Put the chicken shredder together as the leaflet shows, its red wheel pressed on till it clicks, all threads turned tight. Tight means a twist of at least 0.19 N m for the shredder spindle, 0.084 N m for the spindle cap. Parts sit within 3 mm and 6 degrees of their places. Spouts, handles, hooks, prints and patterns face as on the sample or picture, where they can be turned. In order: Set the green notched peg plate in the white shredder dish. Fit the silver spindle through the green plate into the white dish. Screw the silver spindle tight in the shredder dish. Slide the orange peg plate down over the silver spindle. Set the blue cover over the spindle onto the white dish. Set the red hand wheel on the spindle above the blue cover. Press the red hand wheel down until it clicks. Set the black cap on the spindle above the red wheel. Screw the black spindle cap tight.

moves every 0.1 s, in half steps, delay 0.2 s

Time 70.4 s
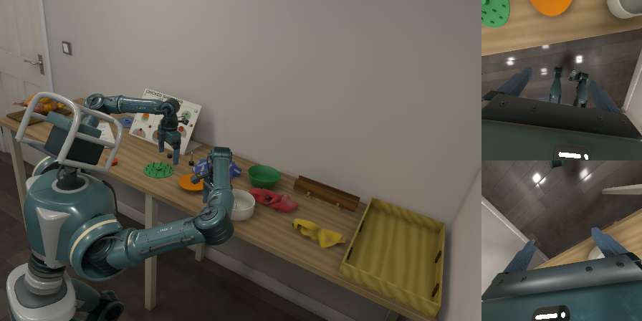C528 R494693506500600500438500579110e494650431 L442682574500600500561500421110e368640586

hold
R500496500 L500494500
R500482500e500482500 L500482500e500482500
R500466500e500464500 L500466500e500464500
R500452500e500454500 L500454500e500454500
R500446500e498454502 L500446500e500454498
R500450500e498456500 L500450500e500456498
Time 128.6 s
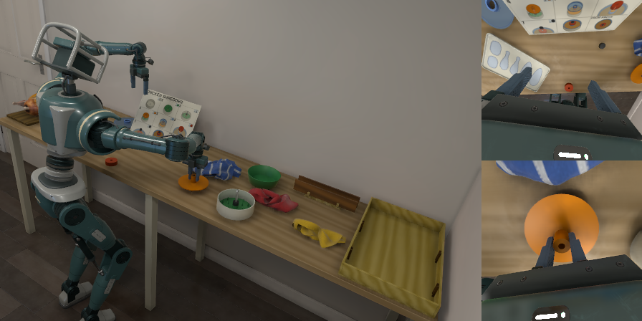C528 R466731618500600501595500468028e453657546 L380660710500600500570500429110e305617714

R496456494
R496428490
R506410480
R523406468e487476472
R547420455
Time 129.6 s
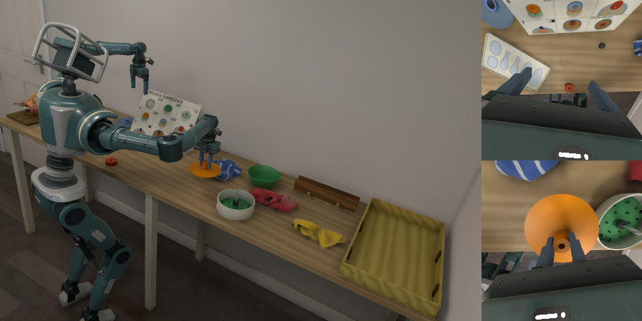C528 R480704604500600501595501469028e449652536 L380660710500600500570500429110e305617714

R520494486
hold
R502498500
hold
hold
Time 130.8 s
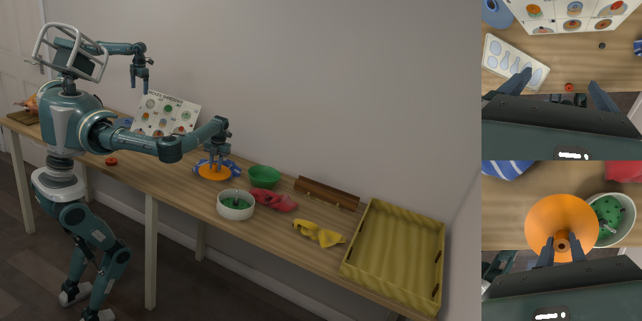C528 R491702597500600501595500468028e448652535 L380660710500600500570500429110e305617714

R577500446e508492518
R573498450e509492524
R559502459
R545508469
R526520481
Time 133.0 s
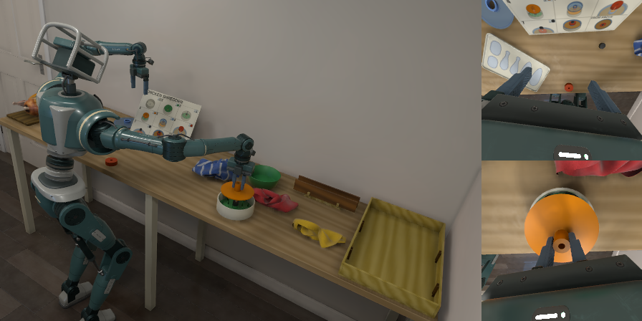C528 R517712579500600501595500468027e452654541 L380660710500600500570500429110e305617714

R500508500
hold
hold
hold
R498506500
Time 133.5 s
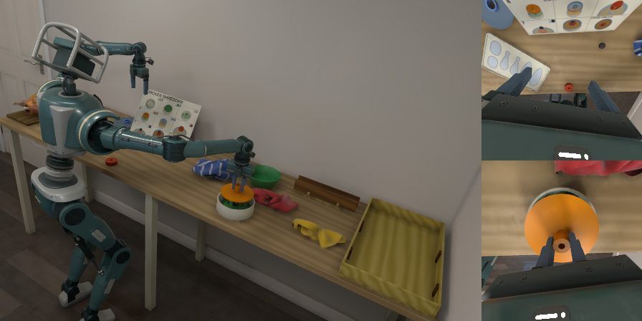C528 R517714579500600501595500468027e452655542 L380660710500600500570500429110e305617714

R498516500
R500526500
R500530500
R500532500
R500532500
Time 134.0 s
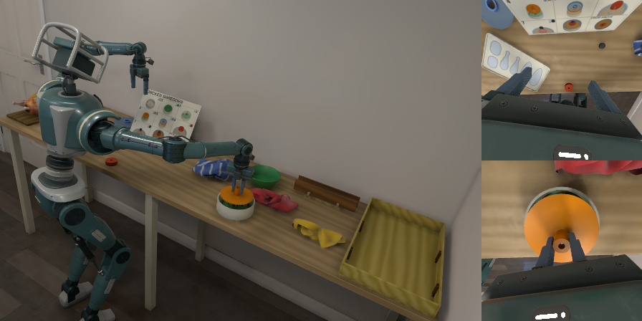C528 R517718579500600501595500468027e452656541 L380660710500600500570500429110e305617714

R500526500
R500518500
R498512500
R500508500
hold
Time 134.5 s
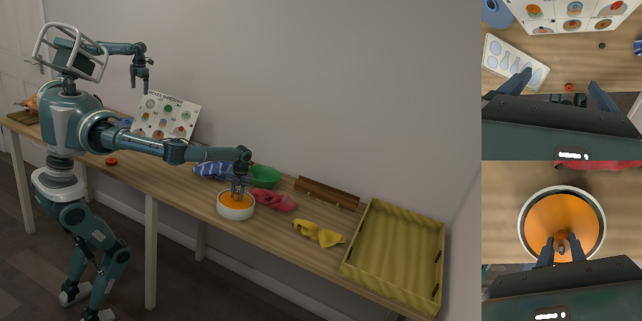C528 R517725579500600501595500468027e452658542 L380660710500600500570500429110e305617714

hold
hold
R500502498500500500512
hold
hold
hold
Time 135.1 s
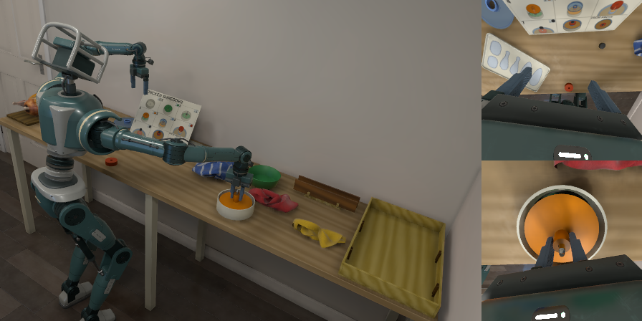C528 R517726579500600501595500468034e452659542 L380660710500600500570500429110e305617714

R500494500 L498504504500500500460
R500484500 L494510514500498500460
R500464502 L485522530500494500460
R500440502498500500500 L477536548500492500461
R500428502 L469550561500490500500
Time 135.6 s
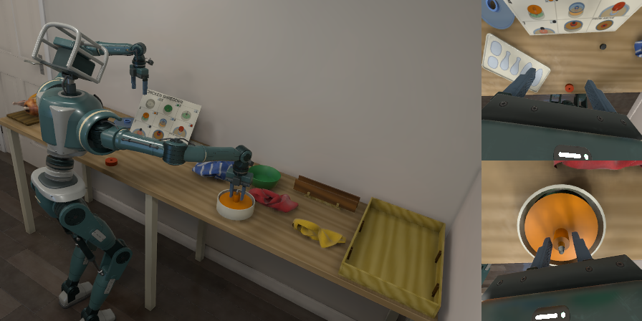C528 R517724579500600501595500468039e452658542 L379661712500600500571500430092e304618714

R500432500 L464558573500486500500
R500446500500500502500 L462560579500486500500e464532517
R500462500 L462560579500486500500
R500478500 L462560579500486500500
L462562579500486500500
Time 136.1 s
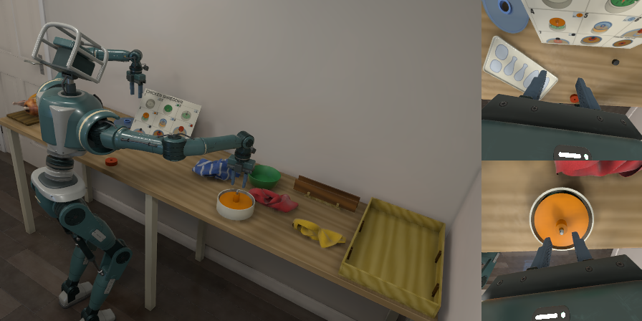C528 R517708579500600500595500468039e452654542 L370675730500600500578499438057e296626719

R500500500 L460560579500486500500
L460560579502486500500
L462560579502486500500e488526508
L462560579500486500500e496526508
L462560579500486500500e500528508
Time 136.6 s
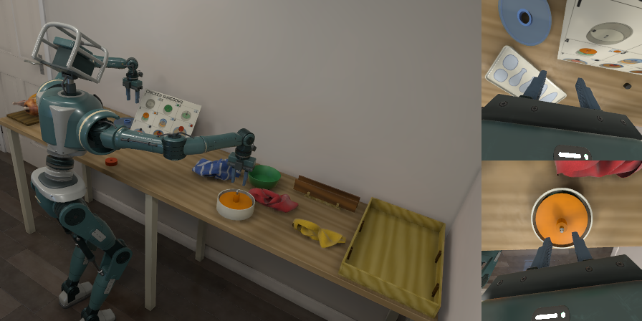C528 R517706579500600500595500468039e452653542 L360691751500600500586500448057e290635723

L462562579500486500500e506530508
Re500492502 L462560579502486500500e510528508
L462560579502486500500
L464564575502484500500
L466570569500484500500
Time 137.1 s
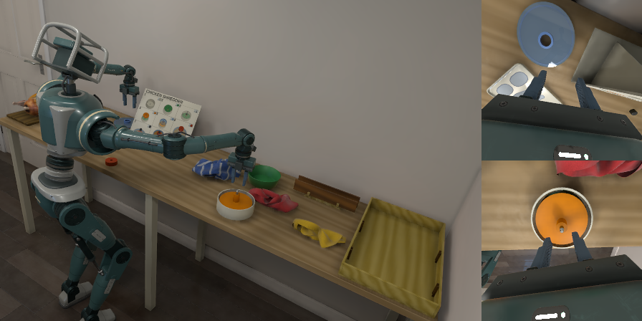C528 R517706579500600500595500468039e452653542 L349707773500600500592500460057e291643725

L477572552500486500500
L489570526502490500500
L498558508502492500500
L500540500500494500500
L502522498
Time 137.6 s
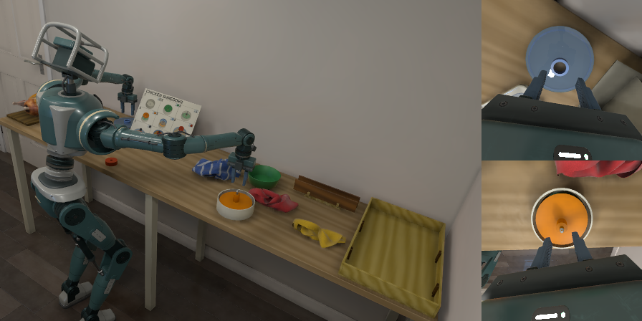C528 R517706579500600500595500468039e452652542 L343726786500600500596500471057e298653727

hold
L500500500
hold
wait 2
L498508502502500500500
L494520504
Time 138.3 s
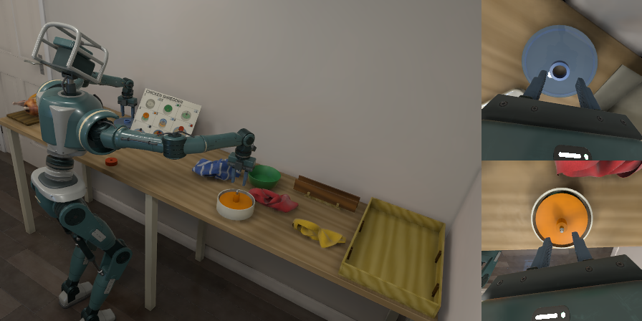C528 R517706579500600500595500468039e452652542 L343730786500600500596500473057e299656728

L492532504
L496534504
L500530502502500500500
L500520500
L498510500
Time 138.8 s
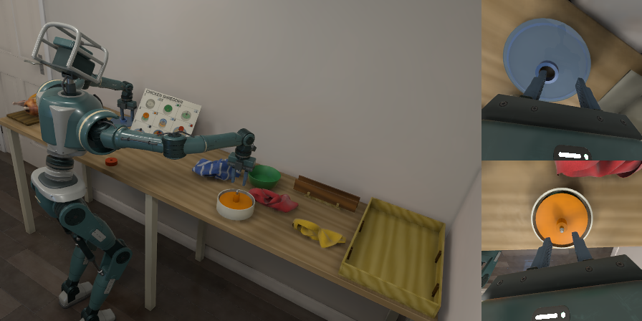C528 R517706579500600500595500468039e452652542 L342736786500600501596500473057e299659728

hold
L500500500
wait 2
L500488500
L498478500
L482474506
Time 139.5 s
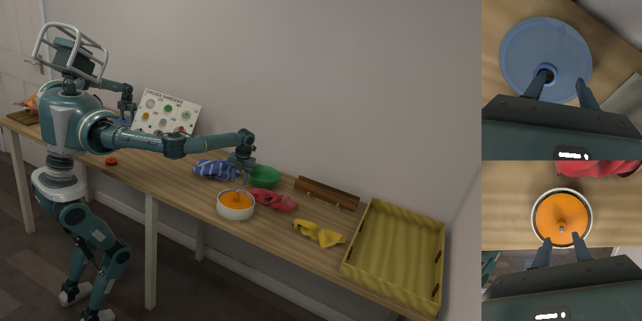C528 R517706579500600500595500468039e452652542 L342738786500600501596500473057e299660728

L468480513
L466500515
L474520511
L486528504
L496522502
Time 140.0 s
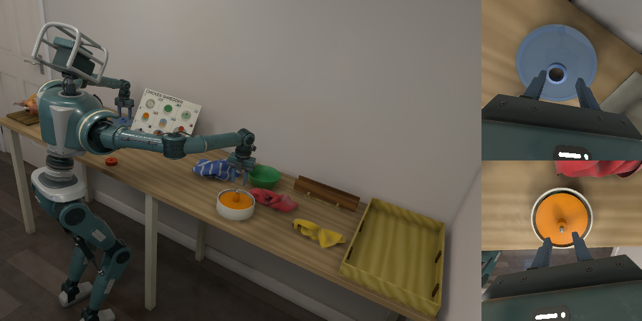C528 R517706579500600500595500468039e452652542 L336734789500600501596500473057e296659728

L500510500
hold
L500500500
hold
hold
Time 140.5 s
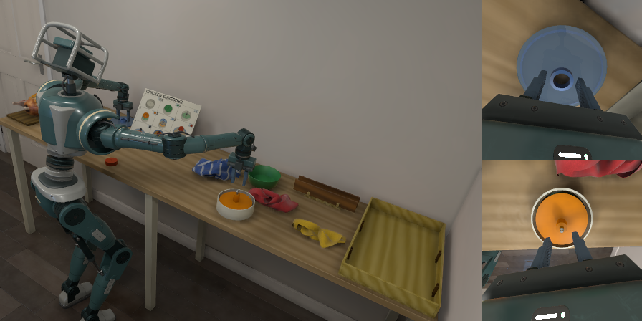C528 R517706579500600500595500468039e452652542 L335738789500600501596500473057e296661728

L500500500498500500460
L500500500498500500460
L500500500500500500460
L500500500500500500460
L500500500500500500490
L500500500500500500490
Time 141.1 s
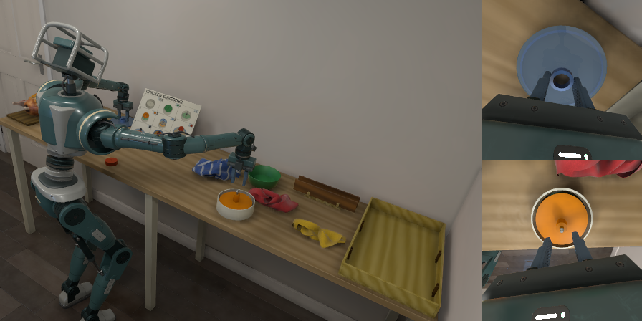C528 R517706579500600500595500468039e452652542 L335738789500600501596500473042e296661728

L500498500500500500490
L498488498
L498470496
L494442490
L488418484
L471412467
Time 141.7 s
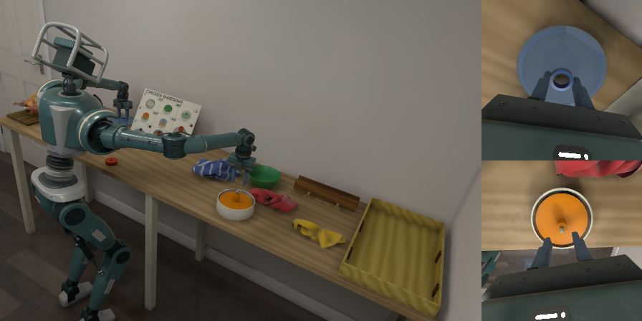C528 R517706579500600500595500468039e452652542 L334736789500600500596500473042e295660728

L453422451
L435450435
L428476424
L430494428
L441498441
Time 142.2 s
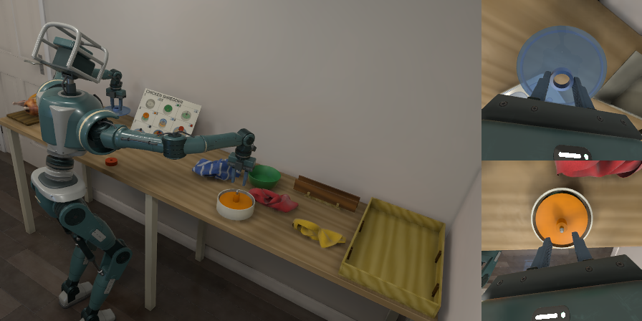C528 R517706579500600500595500468039e452652542 L325716779500600501596500473042e275651723

L459500459
L477500475
L488502488
hold
hold
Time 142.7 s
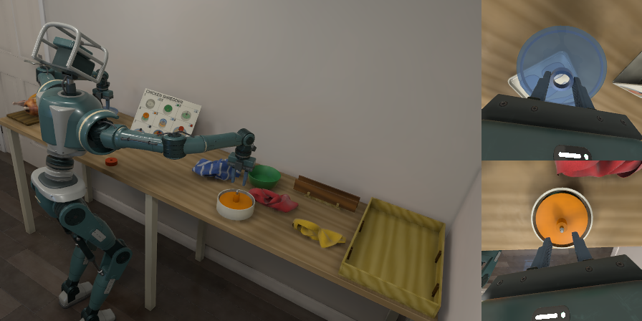C528 R517706579500600500595500468039e452652542 L312716765500600500596500473042e256656715

hold
B499499500
B497494498
B495488497
L502496498 B492482495
B489476494
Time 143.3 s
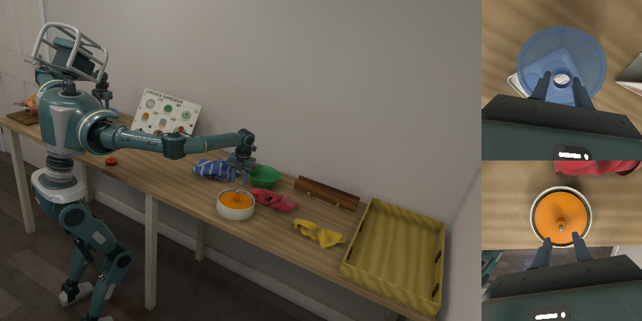C528 R517706577500600500595500468039e452652541 L312716764500600500596500473042e256656714

B486471492
B484468492
B484466491
B483465491
B483464490
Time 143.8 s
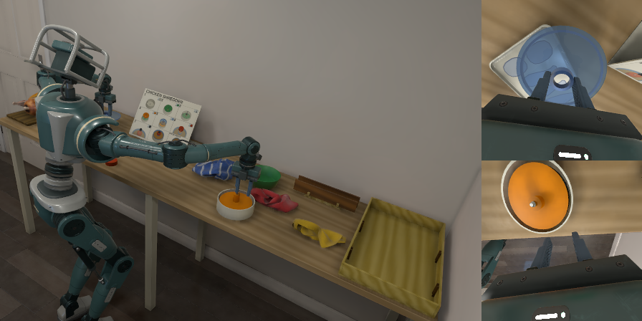C528 R522706557500600500594500465039e455652525 L322716749500600500596500471042e263656702

B483465491
B485468491
B487471492
B489476493
B491481495
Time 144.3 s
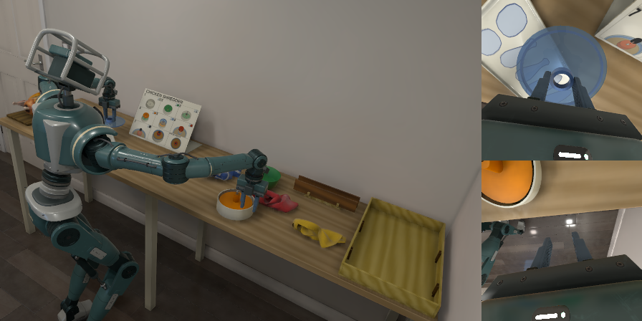C528 R527706531500600500592501462039e459652501 L333716730500600500595500467042e273656685

B493487497
B496493498
B499497499
B502496498
B505492497
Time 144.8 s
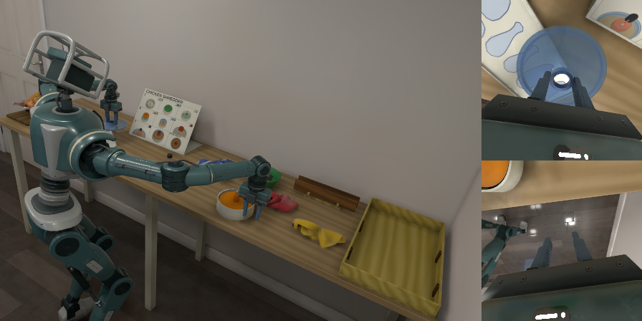C528 R529706520500600500592501461039e461652489 L338716722500600500594500466042e278656676

B507487496
B509482494
B510478492
B512475491
B514472490
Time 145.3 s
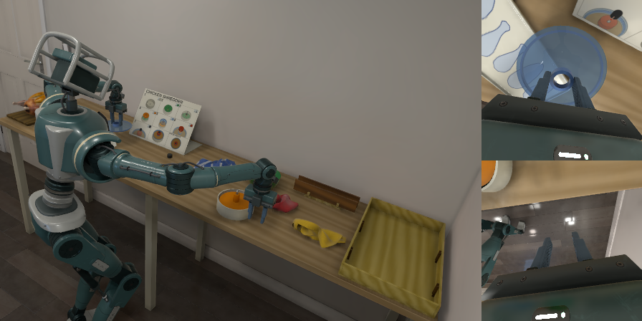C528 R534706515500600500591500459039e465652486 L347716719500600500594500465042e285656675

B515469489
B517466488
B518464487
B518463486
B518462486
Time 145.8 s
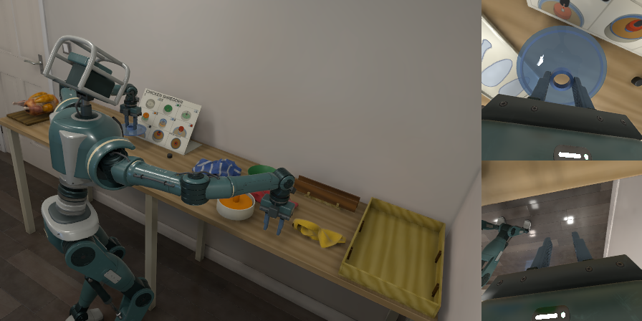C528 R549706500500600500590500456039e478652474 L370716712500600500592500461042e305656670

B519461486
B519460486
B519461486
B519462486
B518464487
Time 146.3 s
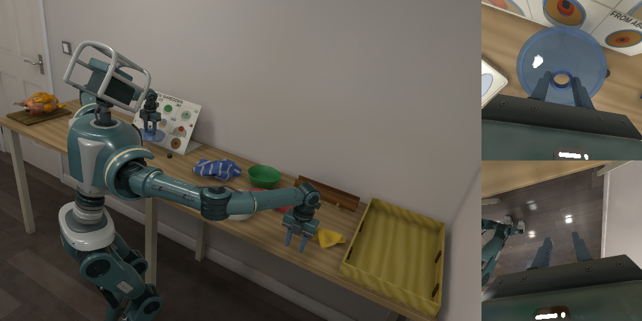C528 R567706480500600500587500451039e494652458 L399716701500600500590500456042e332656662

B516466488
B515469489
B514472489
B513475490
B511479492
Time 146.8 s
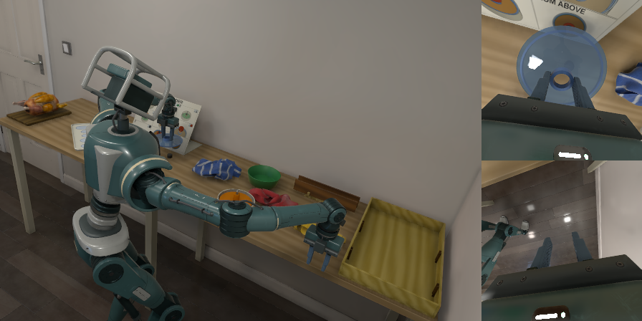C528 R581706461500600500585501447039e508652442 L424716690500600500588500452042e356656654

B509482494
B507486495
B504491497
B502496499
hold
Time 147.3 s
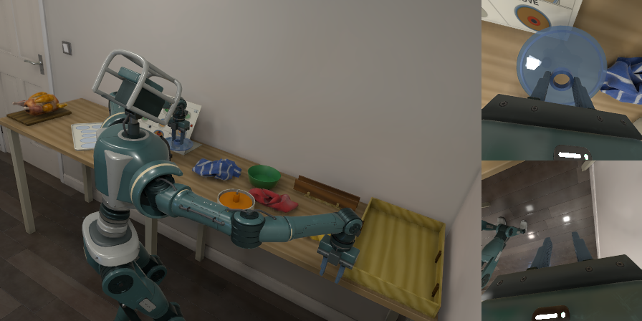C528 R589706451500600500583501445039e516652433 L437716683500600500586500450042e370656649

hold
hold
hold
L506498490
L516496478
L533494457
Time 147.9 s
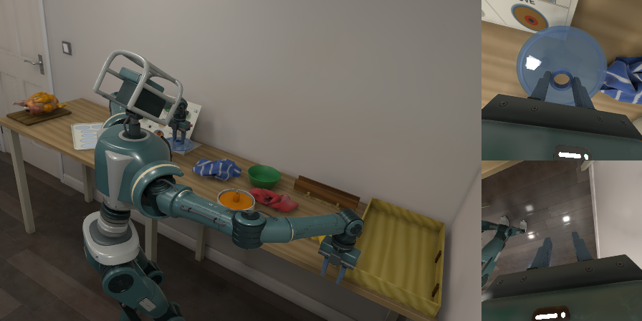C528 R589706451500600500583500445039e517652432 L438716683500600500586500450042e371656648

L545492439
L558492425
L562490419
L566490415
L566490413e552470507
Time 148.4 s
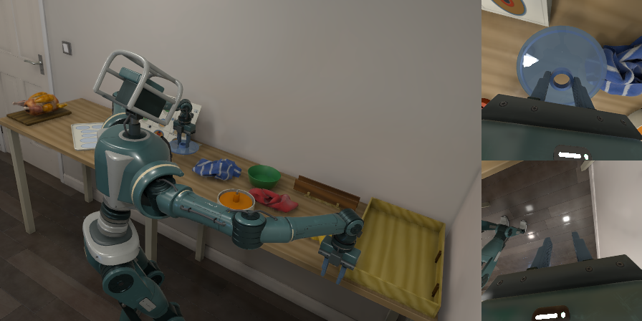C528 R589706451500600500583500445039e517652432 L447714671500600501587501450042e375654650

L566490413
L564488415
L564490415
L564490415
L566490415
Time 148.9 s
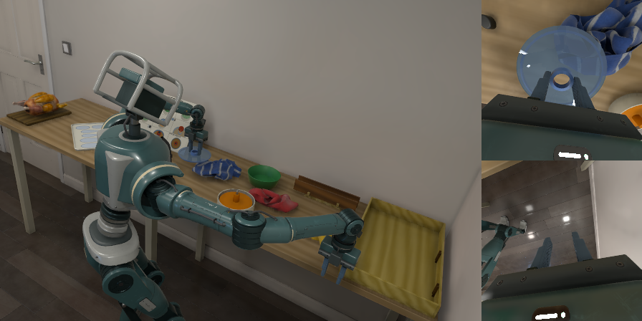C528 R589706451500600500583500445039e517652432 L465712648500600501587501450042e390648651

L566490415e582476488
L566490415e584474482
L566488415e585476476
L566490415e585482470
L566490415e587486464
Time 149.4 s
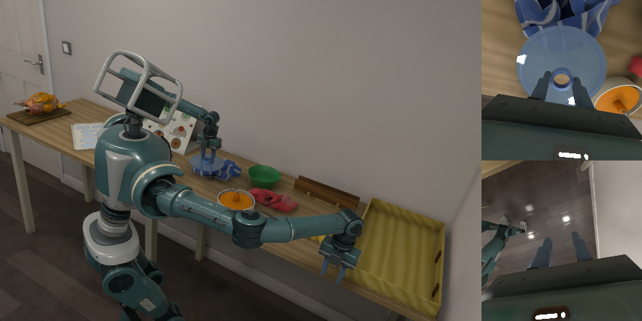C528 R590706451500600500583500445039e517652432 L482709625500600500586500450042e412642649

L564490417e585488458
L566490415500500498500e581490454
L566490417e579492448
L566490415
L564490415
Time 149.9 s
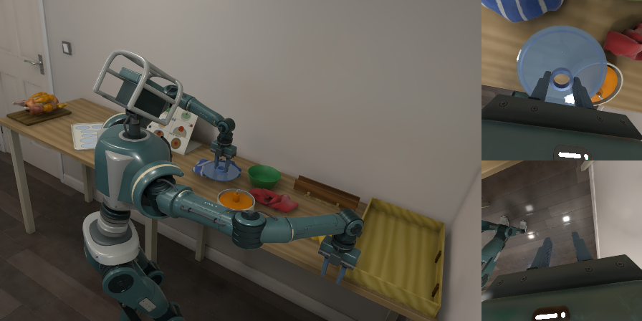C528 R590706451500600500583500445039e517652432 L500707603500600500587500450042e435638639

L562492419
L551502435
L537516455
L519522476
L506522492
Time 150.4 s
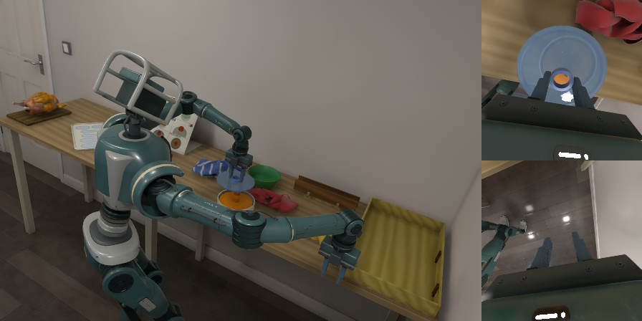C528 R590706451500600500583500445039e517652432 L516706581500600500587500450042e454638623

L500514500
hold
hold
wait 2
L498506502
L498516502
